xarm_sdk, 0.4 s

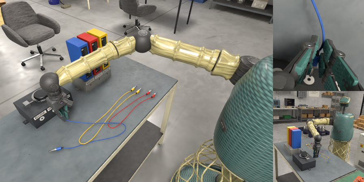R 947 -94 58, 2 -2 -100, 54 84 -1, 13. Camera 551 473 804, 3 -73 -68, -100 -7 4
arm.set_servo_cartesian([947.4, -93.7, 58.1, -179.5, 1.6, 147.1])
arm.set_gripper_position(95)

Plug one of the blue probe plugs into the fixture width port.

arm.set_servo_cartesian([959.9, -101.5, 57.9, -179.5, 1.8, 147.2])
arm.set_gripper_position(0)
